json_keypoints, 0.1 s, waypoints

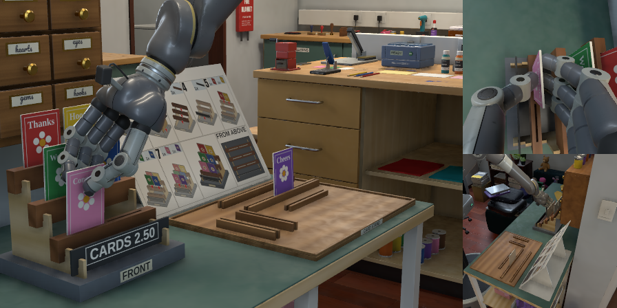R 721 256 163, 39 47 -79, 89 -42 19, 0, tips 0 -13 176, 30 9 178, 0 9 178, -30 9 178. Base. Camera 174 1230 448, 30 -93 -22, -95 -31 0
{"arm": {"points": [674.5, 199.5, 257.5, 712.6, 260.2, 160.7, 730.3, 251.7, 164.4], "thumb": [0.0, -12.8, 175.8], "index": [30.3, 8.5, 178.1], "middle": [0.0, 8.9, 178.1], "ring": [-30.3, 9.3, 178.0]}, "base": [0.0, 0.0, 0.000]}

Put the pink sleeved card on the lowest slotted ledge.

{"arm": {"points": [673.3, 200.0, 249.6, 714.2, 259.3, 153.2, 731.6, 250.3, 157.1], "thumb": [0.0, -3.8, 172.2], "index": [30.3, 3.9, 176.4], "middle": [0.0, 3.4, 176.1], "ring": [-30.3, 5.9, 176.6]}}
